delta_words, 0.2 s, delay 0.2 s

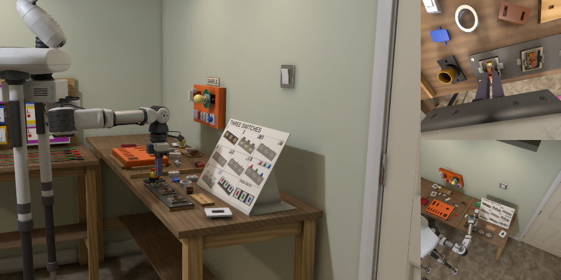R -192 426 1714, 0 100 0, 39 0 -92, 7. Base. Camera 1348, 0 17 99, 100 -1 0

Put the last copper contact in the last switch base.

R down 8 tipaway 0 close 3 B500500500
